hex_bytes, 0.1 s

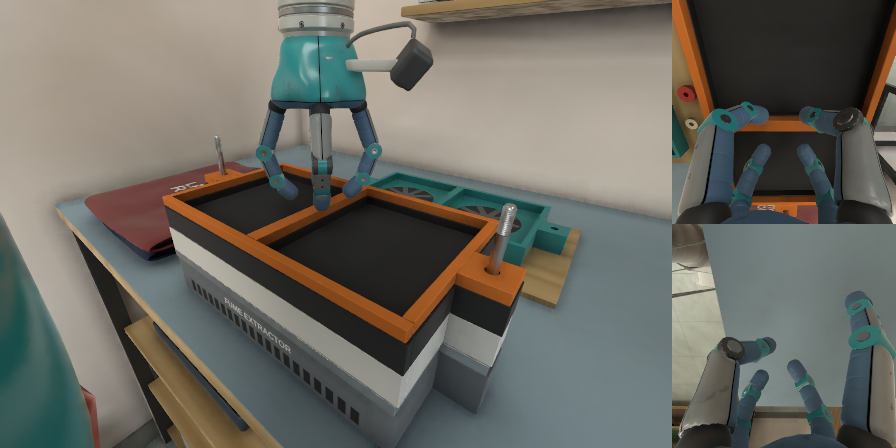R 313 19 43, 0 100 0, 100 0 10, 20, tips 0 -20 123, 75 0 122, 0 14 124, -32 0 123. L -16 106 289, 0 100 -1, 9 -1 -100, 44, tips 0 29 123, 29 0 123, 0 -29 123, -28 0 123. Base. Head 47 27. Camera 248, 0 45 89, 100 0 0

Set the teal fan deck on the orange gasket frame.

800800800800800800D6280080080080080080080080080080080080086A79A7DA800800800A65800800800800800800800800800800800800800800800800800
